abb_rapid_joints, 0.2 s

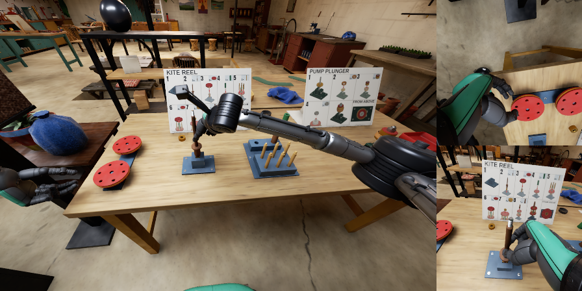R joints 83 33 -74 111 40 -74 102, 557 29 933, 13 49 -86, 97 -26 -1, 0, tips 15 37 125, 16 59 125, 7 45 62, -10 43 55, -22 42 51. L joints 33 100 -40 101 -56 57 -67, 463 411 864, 46 -78 -42, 22 -36 91, 32, tips 15 -23 124, 23 -70 125, 6 -70 125, -10 -40 66, -22 -39 60. Torso joints 195. Base. Head -5 32. Camera 170 -8 1247, 73 -7 -68, -9 -100 2
T_ROB_R: MoveAbsJ [83.2,32.9,-74.0,110.7,40.1,-74.3,102.0], vmax, fine, tool0;
T_ROB_R: g_MoveTo 0.0;
T_ROB_R: Set_thumb [15.0,37.1,124.5];
T_ROB_R: Set_index [15.7,58.9,125.4];
T_ROB_R: Set_middle [6.6,44.9,62.4];
T_ROB_R: Set_ring [-10.5,43.2,55.5];
T_ROB_R: Set_little [-22.2,41.8,50.5];
T_ROB_L: MoveAbsJ [32.6,100.2,-40.4,101.0,-56.5,56.9,-67.0], vmax, fine, tool0;
T_ROB_L: g_MoveTo 32.1;
T_ROB_L: Set_thumb [15.2,-23.1,124.0];
T_ROB_L: Set_index [23.3,-70.3,125.1];
T_ROB_L: Set_middle [6.0,-70.0,124.8];
T_ROB_L: Set_ring [-9.9,-40.2,66.4];
T_ROB_L: Set_little [-21.6,-38.7,59.6];
Set_torso [195.3];
Set_base [0.0,0.0,0.0];
Set_head [-5.0,32.1];

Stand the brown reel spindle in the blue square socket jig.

T_ROB_R: MoveAbsJ [83.2,32.9,-74.0,110.5,40.1,-74.3,102.0], vmax, fine, tool0;
T_ROB_R: Set_thumb [15.0,37.1,125.5];
T_ROB_R: Set_index [15.7,57.9,125.5];
T_ROB_R: Set_middle [6.6,45.0,62.4];
T_ROB_R: Set_ring [-10.2,42.6,55.7];
T_ROB_R: Set_little [-21.6,41.3,50.7];
T_ROB_L: MoveAbsJ [31.6,97.7,-40.1,100.4,-58.9,56.0,-66.1], vmax, fine, tool0;
T_ROB_L: g_MoveTo 32.4;
T_ROB_L: Set_thumb [15.3,-22.8,124.0];
T_ROB_L: Set_index [23.3,-70.5,125.2];
T_ROB_L: Set_middle [6.0,-70.2,124.9];
T_ROB_L: Set_ring [-9.9,-40.3,66.5];
T_ROB_L: Set_little [-21.4,-38.6,59.6];
Set_base [-0.2,0.3,0.0];
Set_head [-4.8,32.0];
